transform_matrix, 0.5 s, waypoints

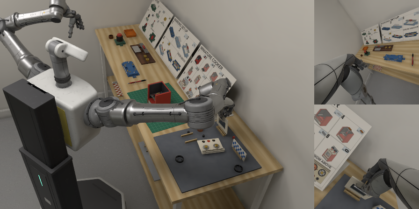R 601 -536 132, 7 -4 -100, 84 -54 9, 0, tips 17 42 134, 26 57 135, 6 57 134, -11 45 61. L 465 379 378, 0 0 -100, -95 -32 0, 104, tips 9 10 133, 25 -112 135, 6 -113 135, -11 -113 131. Base. Camera -575 -926 1148, 64 44 -63, 59 -81 3
right matrix: 0.540 0.838 0.074 0.601 0.842 -0.538 -0.042 -0.536 0.004 0.085 -0.996 0.132; gripper: 0.000; thumb: 0.017 0.042 0.134; index: 0.026 0.057 0.135; middle: 0.006 0.057 0.134; ring: -0.011 0.045 0.061
left matrix: 0.316 -0.949 0.000 0.465 -0.949 -0.316 0.001 0.379 -0.001 0.000 -1.000 0.378; gripper: 0.104; thumb: 0.009 0.010 0.133; index: 0.025 -0.112 0.135; middle: 0.006 -0.113 0.135; ring: -0.011 -0.113 0.131
base: 0.000 0.000 0.000

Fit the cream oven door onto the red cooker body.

right matrix: 0.533 0.843 0.067 0.592 0.846 -0.533 -0.025 -0.453 0.015 0.070 -0.997 0.185; thumb: 0.017 0.053 0.130; index: 0.024 0.050 0.132; middle: 0.006 0.052 0.132
left matrix: 0.316 -0.949 0.000 0.465 -0.949 -0.316 0.000 0.379 0.000 0.000 -1.000 0.378
